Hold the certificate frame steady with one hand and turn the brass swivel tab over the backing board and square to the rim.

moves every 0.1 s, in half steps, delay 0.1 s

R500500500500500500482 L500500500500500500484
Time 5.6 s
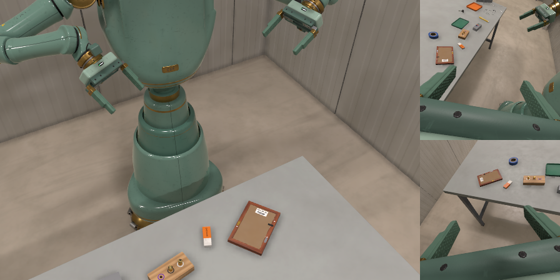C545 R445691479569559457447501415110e339677520 L550675523433548443433496574110e584685616

R509498492501500502500 L495500487502500499500
R522494478502500503465 L488502468502500496483
R540490461503498505500 L482502441506498494500
R556488449504496507481 L474504420508498493484e512488417
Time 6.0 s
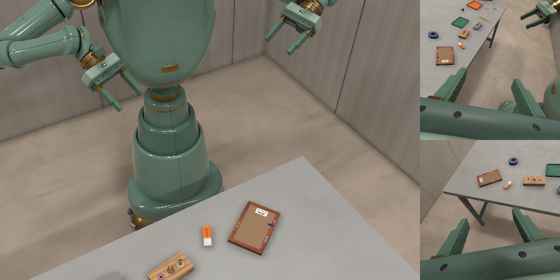C545 R448690476568561458447500415073e342679516 L548675518434550444433496575077e585684613

R565486444505496509500 L470504409507498492500e501498395
R566486443505496509482 L467504408508498491484e491500389
R564484442505496509500 L468504410508498491500
R564482442505498509482 L467502408507498492483
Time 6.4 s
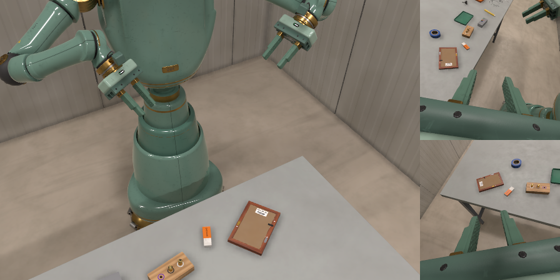C545 R463688464565566463450500413036e360682502 L541676498437558448433495574045e586682592

R565484441505498509500 L466504406507498492500
R565486441503496510482 L466504406508496491484
R564484442503496510500 L466502409507496489500
R564484442504498507500 L466502409506498490500
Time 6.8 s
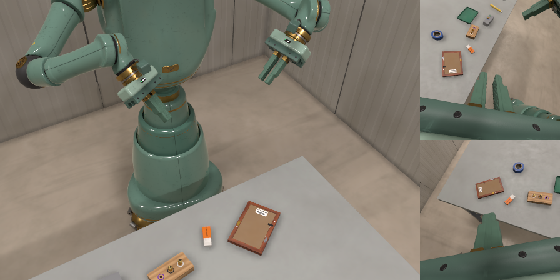C545 R477685451560573468453500412000e379677491 L534677478442565451432495573012e581678569

R564484442504498507500 L466502409507498492500
R563484440504498507500 L467504408508498491500
R562484443504498507500 L468504412508498491500
R558486448502498508500 L469502419507498492500
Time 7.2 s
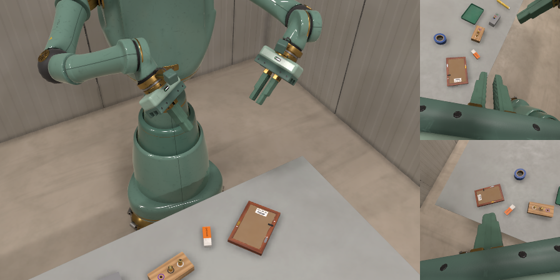C545 R491682438556578472455501411000e398668486 L527679458447572455432495573012e570670550

R547488457501498506500 L474500432505498493500
R535490465502500503500 L479500448503498494500
R520494479501500502500 L485500467
R507498492
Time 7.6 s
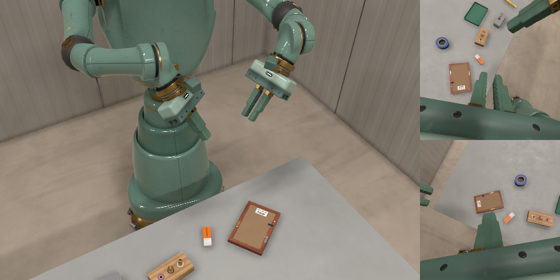C545 R501679430553581475457501410000e416658486 L522679445451577458431495572012e557661537

R502500499
hold
hold
hold
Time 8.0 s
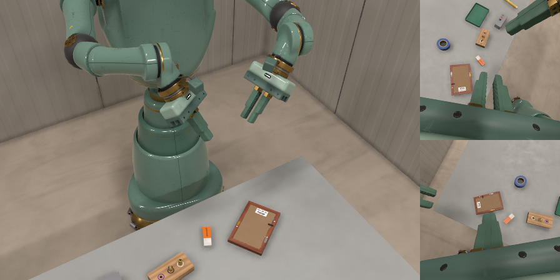C545 R502679429553581475457500410000e418657486 L522679444451576458430496572012e555660536

hold
R498498501 L498498501
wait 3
R500502500 L500502500
R500510500e498510497 L500510500e503510498
R500522500e493518492 L500520500e509518499
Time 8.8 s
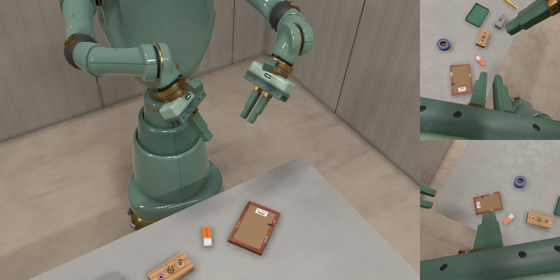C545 R501680429553581475456500410000e418657486 L521679444451576458430496572012e555660536

R500532500e491526489 L502530499e513528499
R500536500e488530488 L502538499e515532498
R498548501e488538488 L500548500e516540500
R500544500e491536489 L498542501500500500500e515538498
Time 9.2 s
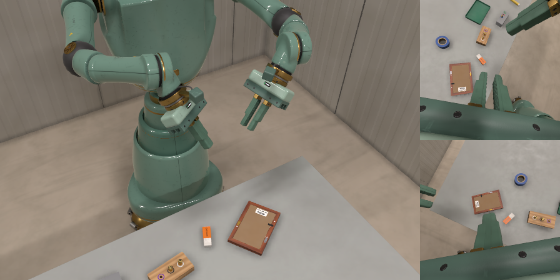C545 R501687429553581475456500410000e416663484 L522686443451577458430495572012e558666536

R500538500e493534488 L499538503e515536498
R500532500500500500500e493532488 L501534502e514534496
R499534503e493534488 L500536500e513536495
R499536503e493536488 L500536500e513536495
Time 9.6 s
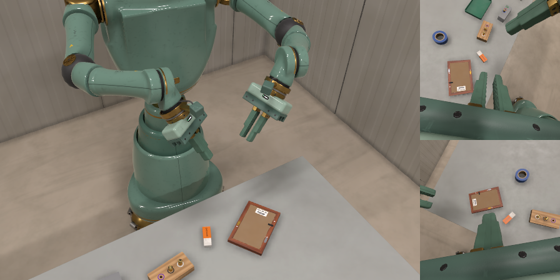C545 R502696429553581475456500410000e414671482 L522696443451577458430495572012e561674535

R500536500e493536488 L498534501e513536495
R500534500e495534487 L498534501e513536495
R499532503e495534487 L500532500e513536495
R498534501e494534485 L501532502e513536495
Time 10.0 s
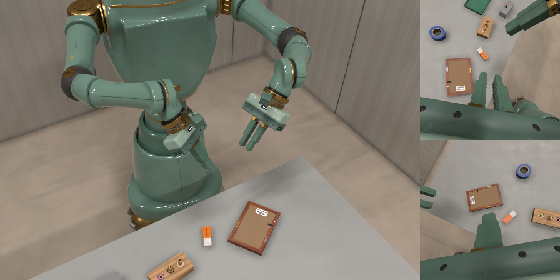C545 R502704429553581475456500410000e412678479 L521704443451577458430495572012e564682535

R500536500e494536485 L499534503e513538495
R500534500e494536485 L498536501e513538495
R499534503e494536485 L500536500e515538494
R499538503e494538485 L500538500e515540494
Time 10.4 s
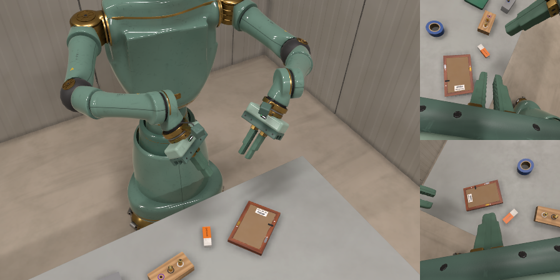C545 R502712428553581475456500410000e411686476 L522711443451577458430495572012e567690534

R500538500e494538485 L499538503e515540494
R500534500e495536484 L499534503e515538494
R499536503e494536485 L501534502e514538492
R499534503e494536485 L498534501e514536492
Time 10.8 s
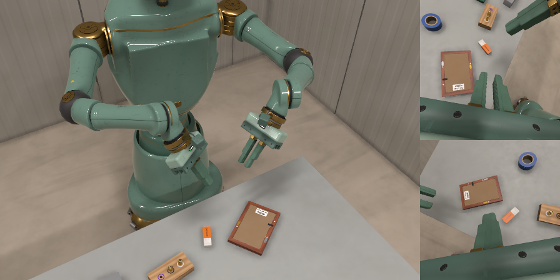C545 R502720428553581475456500410000e409695473 L522720443451577458430495572012e570699533

R501536502e495536484 L498538501e514538492
R499536503e495536484 L499536503e514538492
R498534501e495536484 L501534502e514536492
R498532501e495534484 L498532501e514536492
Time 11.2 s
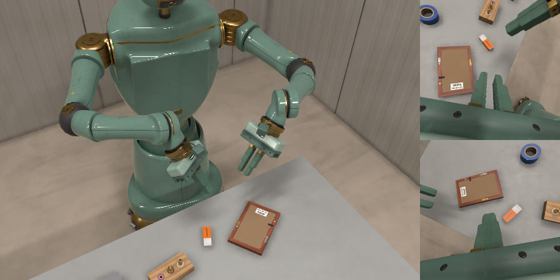C545 R502729429553581475456500410000e407703470 L522728443451577458430495572012e573707532

R499532503e495534484 L498532501e514536492
R499528503e495532484 L499528503e515534494
R499520503e495526484 L498522504e515530494
R499512503e495516487 L499512503e512518493
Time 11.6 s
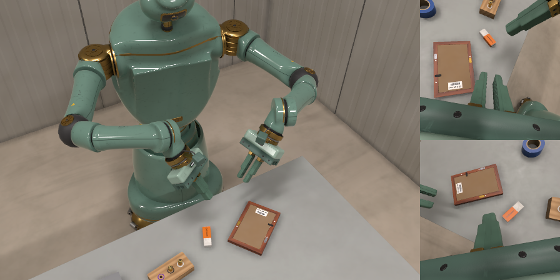C545 R502735429553581475456500410000e406710466 L522735443451576458430495572012e577715530

R499502503 L499502503
hold
hold
hold
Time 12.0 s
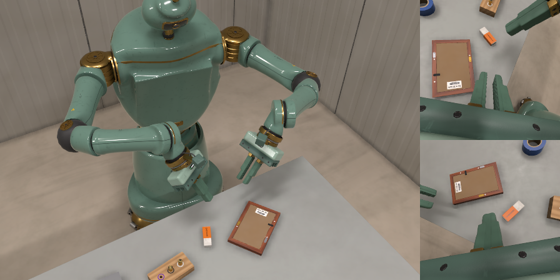C545 R501736429553581474456500410000e405712465 L521736444451576458430495572012e578717529

hold
R518520467 L514520464499500498500
R536538435 L526536429
R542550429 L524550419
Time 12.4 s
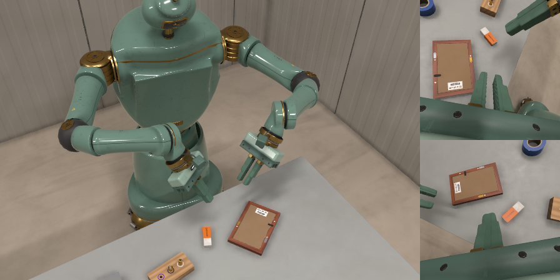C545 R503738426553581475456500410000e408712465 L522738441452576458431496572012e577717528

R538544441 L514546432
R521524469 L505526465
L501508490
hold
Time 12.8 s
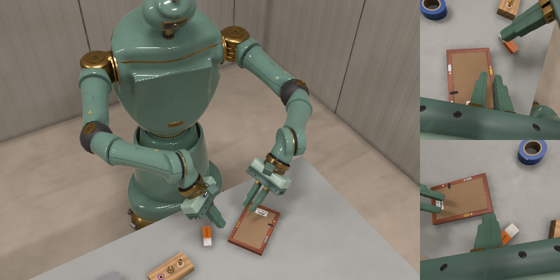C545 R511747414553581476457501410000e420715466 L526747427451577458431495572012e568719520

hold
R523520491497500499500 L476520482
R542540485 L453540467500502500500
R539548487498500501500 L457552470
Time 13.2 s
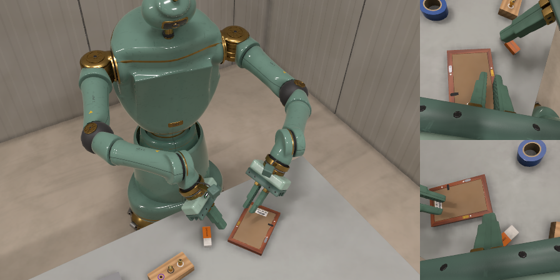C545 R512748414553581474457500410000e423716466 L524748426452577458431496572012e566719519

R523544491 L471548482
R511536498 L484534493497500499500
R504526500497500499500 L496518498
R500520500
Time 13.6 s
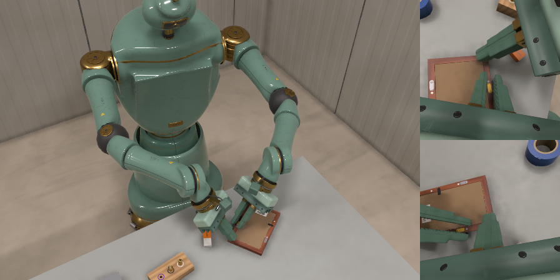C545 R518758411553581474457499410000e431719469 L517758421451577458431496573012e559723515

L500506500
hold
hold
L502504496
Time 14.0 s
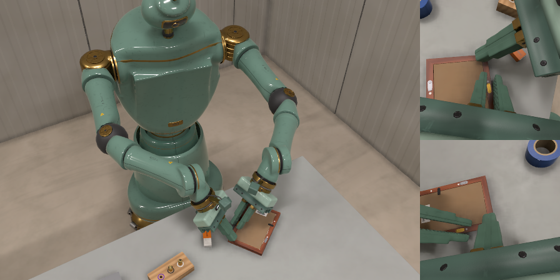C545 R518758411554580473457498410000e430720469 L517758421451576457431497573012e559724515

L506502494
L510502490
L512502488498500497500
L512502488495500496500
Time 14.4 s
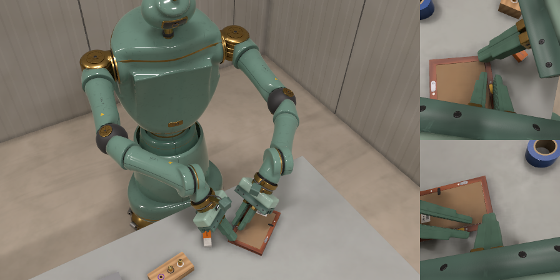C545 R518758411554580473457498410000e430720469 L518758420451576457432497573012e558723515

L514502487495500496500
L511502491
L511502496
L512502500
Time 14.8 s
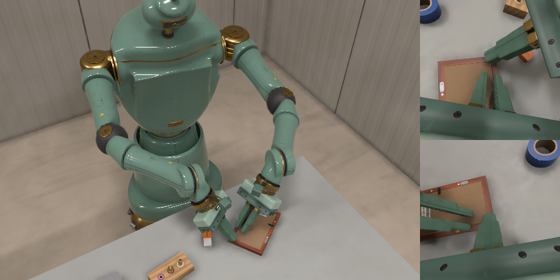C545 R518758411554580473457498410000e430720469 L520758418453576455432501573012e557723514

L514502504
L511502507
L508502507
L505502504
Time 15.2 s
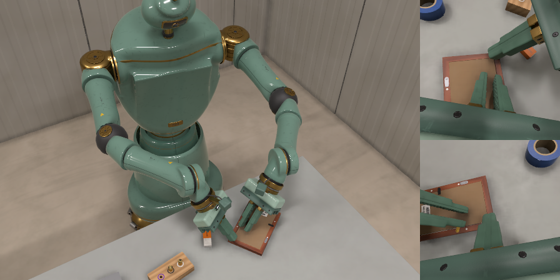C545 R518758411554580473457498410000e430720469 L522758419453576455431501573012e559723515

hold
hold
L500502500
hold
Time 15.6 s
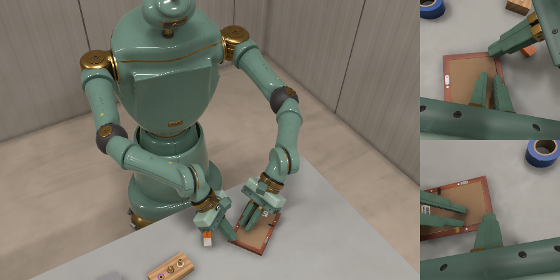C545 R518758411554580473457498410000e430720469 L523758420453576455431501573012e560723516

hold
hold
R500510500 L499496498
R498498501502500503537 L499488498500500500533
R492476502 L507468505
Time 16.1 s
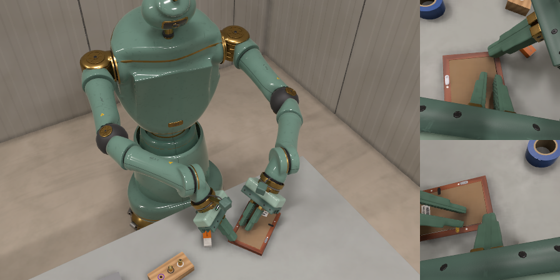C545 R518758411553580473457498410000e430720469 L523758420453576455432500573012e560723516

R480454505500500500540 L518450515500500500540
R462442510500500500540 L532442528500500500532
R445444513500500500540 L547448537500500500540
R439450515500500500540 L556454541500500500533
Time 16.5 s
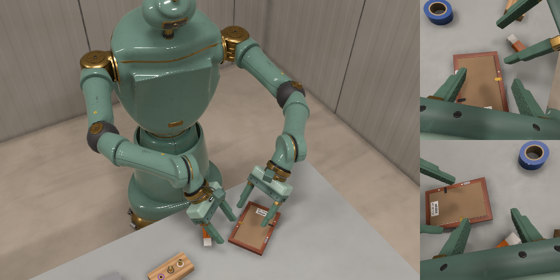C545 R512748413553580473457498410080e425716467 L528748423454576455431501573091e565719518

R437454516501500502530 L556458544
R445460513 L548462539
R458466511 L539470531
R474482506502498499500 L522484517
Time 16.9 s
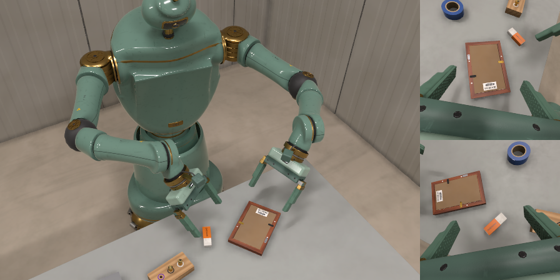C545 R500739415552581473456498410110e410712465 L540739432454576455431501572110e575715526

hold
hold
R501498502
hold
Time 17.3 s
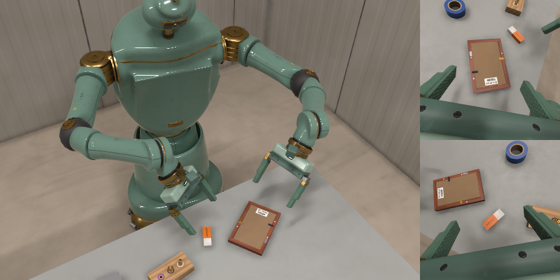C545 R498738415553581474457499410110e407711465 L541738433454576455431501573110e577714528

hold
hold
R498498501
hold
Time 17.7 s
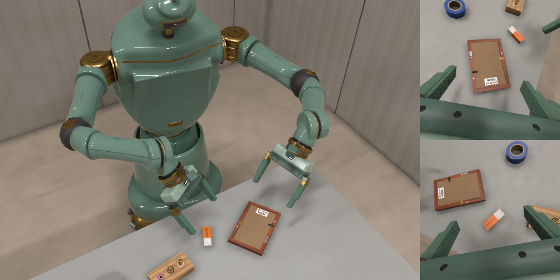C545 R498737416553581474457499410110e407711465 L541738433454576455431501573110e577714528

hold
hold
hold
hold
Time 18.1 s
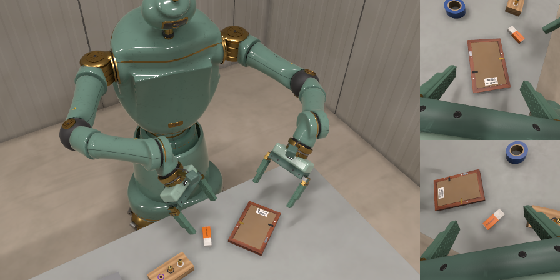C545 R498737416553581474457499410110e407711465 L541738433454576455431501573110e577714528

hold
hold
R501498502
done
